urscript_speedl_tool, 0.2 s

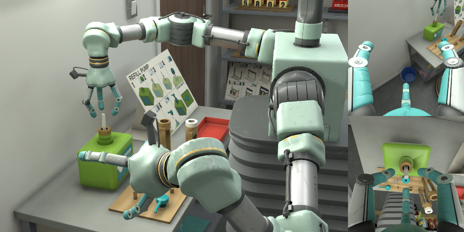R -237 564 1366, 0 100 0, 69 0 72, 57, tips 0 -36 147, 32 19 147, -31 18 147. L -104 441 760, -60 42 68, 61 -31 73, 142, tips 0 82 147, 71 -41 147, -71 -41 147. Base. Camera 813, -1 40 92, 100 1 0

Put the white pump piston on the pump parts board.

speedl(in_tool([0.000, -0.003, 0.110, 0.00, 0.00, 0.00]), a=5) # right
rq_move(192) # right
set_thumb([0.000, 0.026, 0.000]) # right
set_index([-0.019, -0.016, 0.000]) # right
set_middle([0.021, -0.016, 0.000]) # right
speedl(in_tool([0.000, 0.000, 0.000, 0.00, 0.00, 0.00]), a=5) # left
rq_move(0) # left
set_thumb([0.000, 0.000, 0.000]) # left
set_index([0.000, 0.000, 0.000]) # left
set_middle([0.000, 0.000, 0.000]) # left
set_base([0.000, 0.000, 0.00])
